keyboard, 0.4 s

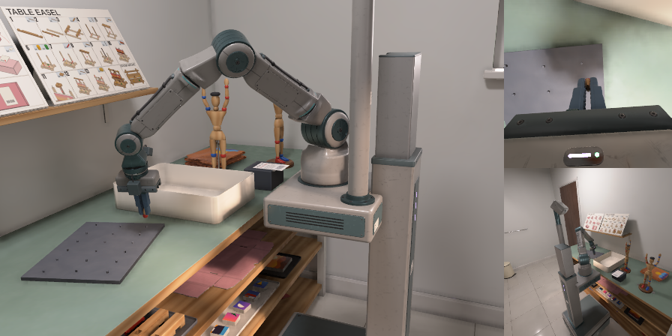R -323 486 1308, 4 97 24, 99 0 -13, 7. Base. Camera 564, -1 27 96, 100 3 0

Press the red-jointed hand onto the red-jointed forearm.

> d47 r64 w77 e2 x7
